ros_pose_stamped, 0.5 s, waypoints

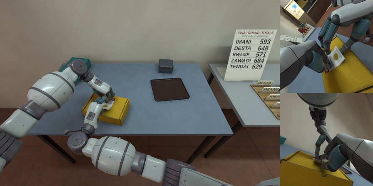R 651 116 121, 75 -32 -58, 47 -36 80, 39, tips 21 24 153, 30 83 155, 6 84 154. L 719 98 99, 14 -7 -99, 41 91 -1, 2, tips 22 -47 154, 30 -69 155, 6 -70 154. Base. Head -10 47. Camera 131 -14 750, 67 -12 -73, -17 -98 0
right_pose: {position: {x: 0.6505, y: 0.1157, z: 0.1214}, orientation: {x: 0.776, y: 0.435, z: 0.278, w: 0.363}}
right_gripper: {position: 0.0388}
right_thumb: {thumb_x: 0.0210, thumb_y: 0.0243, thumb_z: 0.1532}
right_index: {index_x: 0.0297, index_y: 0.0833, index_z: 0.1549}
right_middle: {middle_x: 0.0059, middle_y: 0.0837, middle_z: 0.1543}
left_pose: {position: {x: 0.7194, y: 0.0980, z: 0.0990}, orientation: {x: 0.207, y: 0.975, z: -0.020, w: 0.077}}
left_gripper: {position: 0.0020}
left_thumb: {thumb_x: 0.0217, thumb_y: -0.0468, thumb_z: 0.1535}
left_index: {index_x: 0.0300, index_y: -0.0689, index_z: 0.1546}
left_middle: {middle_x: 0.0062, middle_y: -0.0696, middle_z: 0.1545}
base: {forward: 0.0000, left: 0.0000, turn_left: 0.000}
head: {pan: -0.175, tilt: 0.821}

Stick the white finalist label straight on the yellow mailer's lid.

right_pose: {position: {x: 0.6218, y: 0.1306, z: 0.1235}, orientation: {x: 0.776, y: 0.435, z: 0.279, w: 0.361}}
right_gripper: {position: 0.0384}
right_thumb: {thumb_x: 0.0221, thumb_y: 0.0265, thumb_z: 0.1518}
right_index: {index_x: 0.0297, index_y: 0.0844, index_z: 0.1551}
right_middle: {middle_x: 0.0059, middle_y: 0.0848, middle_z: 0.1546}
left_pose: {position: {x: 0.7185, y: 0.0979, z: 0.0899}, orientation: {x: 0.207, y: 0.975, z: -0.018, w: 0.078}}
left_gripper: {position: 0.0083}
left_thumb: {thumb_x: 0.0216, thumb_y: -0.0469, thumb_z: 0.1535}
left_index: {index_x: 0.0298, index_y: -0.0815, index_z: 0.1575}
left_middle: {middle_x: 0.0062, middle_y: -0.0695, middle_z: 0.1544}
base: {forward: -0.0001, left: -0.0001, turn_left: 0.000}
